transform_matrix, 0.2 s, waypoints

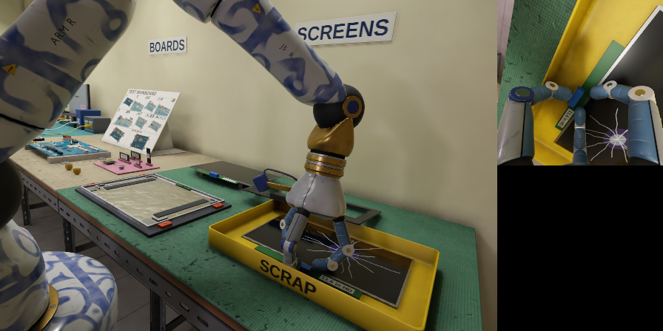R 393 -257 0, -22 1 -98, 98 0 -22, 32, tips 0 -22 131, 22 12 132, -21 12 132. Base. Camera 30 -413 247, 78 59 -23, 62 -78 8
matrix: 0.002 0.976 -0.216 0.393 1.000 0.000 0.007 -0.257 0.006 -0.216 -0.976 0.000; gripper: 0.032; thumb: 0.000 -0.022 0.131; index: 0.022 0.012 0.132; middle: -0.021 0.012 0.132
base: 0.000 0.000 0.000

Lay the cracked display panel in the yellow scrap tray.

matrix: 0.002 0.977 -0.215 0.392 1.000 -0.001 0.007 -0.258 0.007 -0.215 -0.977 0.000; gripper: 0.036; thumb: 0.000 -0.025 0.133; index: 0.022 0.013 0.133; middle: -0.022 0.013 0.133
